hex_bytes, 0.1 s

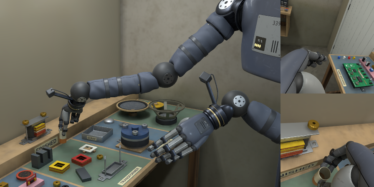R -295 600 1377, -23 97 -6, -26 0 96, 21, tips 15 27 124, 24 64 126, 6 62 125, -10 40 60, -21 40 54. L 60 436 925, -75 60 29, 41 7 91, 96, tips 15 12 123, 21 -106 124, 4 -106 125, -13 -107 122, -28 -104 102. Camera 678, 0 31 95, 100 -1 0

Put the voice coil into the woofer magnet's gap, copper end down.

8098017DE800800800F09800800800800800800800800800800800800800800800800800800800800800000800800800800800800800800800800800800800800800
